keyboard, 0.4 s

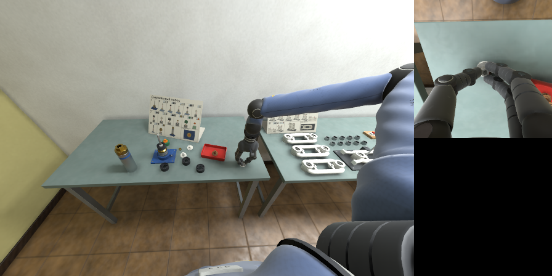R 226 672 546, 0 100 0, -100 0 4, 3, tips 0 -13 177, 15 13 178, -15 12 178. Base. Head -16 41. Camera 706, 0 66 75, 100 0 0

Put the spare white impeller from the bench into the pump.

> a2 r14 x3
